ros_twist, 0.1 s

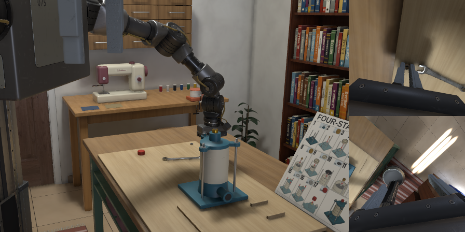R 425 -434 537, 0 0 -100, 0 -100 0, 110. L 444 596 27, 0 -1 -100, -82 -58 0, 13. Base. Camera 622 -880 579, -21 94 -26, 98 22 0

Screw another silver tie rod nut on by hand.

right_twist: {linear: {x: 0.000, y: 0.000, z: 0.000}, angular: {x: 0.00, y: 0.00, z: 0.00}}
right_gripper: {position: 0.110}
left_twist: {linear: {x: 0.005, y: -0.076, z: 0.103}, angular: {x: 0.02, y: -0.08, z: 0.26}}
left_gripper: {position: 0.011}
cmd_vel: {linear: {x: 0.000, y: 0.000}, angular: {z: 0.00}}
